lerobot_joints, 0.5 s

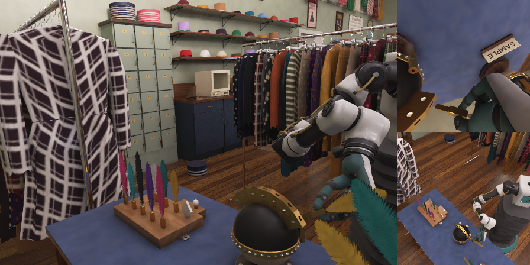R joints 17 48 118 -156 92 95, 476 -396 218, 49 -81 -32, 35 52 -78, 1, tips 15 36 124, 16 59 125, 7 45 65, -10 42 58, -22 41 52. Torso joints 332. Base. Camera 1037 -510 506, -95 -24 -21, -23 97 -5
{"j1.pos": 17.0, "j2.pos": 47.8, "j3.pos": 118.4, "j4.pos": -156.3, "j5.pos": 91.7, "j6.pos": 94.6, "grip.pos": 1, "thumb_x.pos": 15.0, "thumb_y.pos": 35.5, "thumb_z.pos": 123.8, "index_x.pos": 15.7, "index_y.pos": 59.0, "index_z.pos": 125.0, "middle_x.pos": 6.6, "middle_y.pos": 44.9, "middle_z.pos": 64.7, "ring_x.pos": -9.7, "ring_y.pos": 41.6, "ring_z.pos": 57.5, "little_x.pos": -21.6, "little_y.pos": 40.7, "little_z.pos": 52.1, "t1.pos": 332.4, "forward.pos": 0.0, "left.pos": 0.0, "turn_left.pos": 0.0}

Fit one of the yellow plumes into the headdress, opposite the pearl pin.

{"j1.pos": 15.2, "j2.pos": 51.4, "j3.pos": 118.2, "j4.pos": -152.3, "j5.pos": 87.8, "j6.pos": 97.1, "grip.pos": 0, "thumb_x.pos": 15.9, "thumb_y.pos": 41.5, "thumb_z.pos": 122.2, "index_x.pos": 16.6, "index_y.pos": 53.0, "index_z.pos": 123.2, "middle_x.pos": 6.5, "middle_y.pos": 45.0, "middle_z.pos": 64.6, "ring_x.pos": -9.8, "ring_y.pos": 41.8, "ring_z.pos": 57.3, "little_x.pos": -21.3, "little_y.pos": 40.8, "little_z.pos": 52.1, "t1.pos": 332.4, "forward.pos": 0.0, "left.pos": 0.0, "turn_left.pos": 0.0}
